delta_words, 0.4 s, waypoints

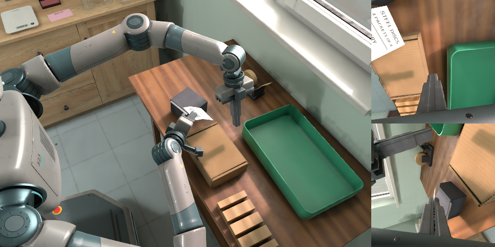R 24 868 687, 31 41 86, -38 88 -28, 0. L 187 890 675, 15 95 -27, 88 0 47, 0. Camera 1035, 0 80 60, 100 0 0

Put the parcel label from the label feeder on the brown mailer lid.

R right 72 down 14 near 105 cw 8 L right 0
